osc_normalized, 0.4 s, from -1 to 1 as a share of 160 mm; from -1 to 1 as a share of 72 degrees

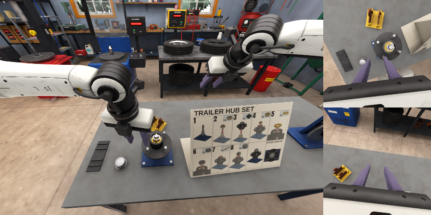R 583 -241 1081, 57 0 -82, 0 -100 0, 50. L 371 72 979, 11 -3 -99, -22 -98 0, 48. Base. Camera 153 -4 1338, 74 -3 -67, -5 -100 0

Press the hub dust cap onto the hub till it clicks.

[0.000, 0.000, 0.000, 0.000, 0.000, 0.000, 0.22, -0.040, 0.318, -0.123, -0.035, -0.090, -0.187, 0.00, 0.000, 0.000, 0.000]
